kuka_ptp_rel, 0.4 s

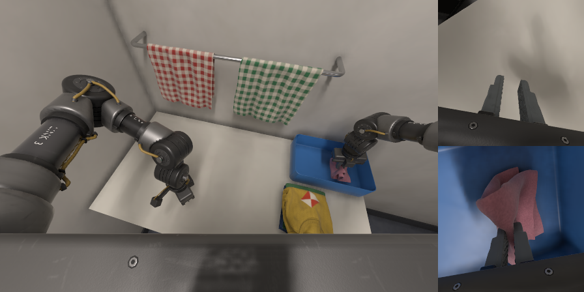R joints 78 55 -120 75 -56 -10 -51, 473 -577 67, -1 -25 -97, -26 -93 24, 10. L joints 81 13 -117 129 -73 -25 149, 314 132 131, -1 0 -100, 83 56 0, 22. Torso joints 854. Base. Head 0 56. Camera 122 0 758, 56 0 -83, 0 -100 0

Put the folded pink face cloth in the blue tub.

R: PTP_REL {A1 -3.02, A2 -4.38, A3 0.69, A4 -1.48, A5 0.54, A6 -1.72, A7 3.42}
R: GRIP(5.4)
L: PTP_REL {A1 -0.01, A2 0.08, A3 0.01, A4 -0.04, A5 0.04, A6 0.01, A7 -0.14}
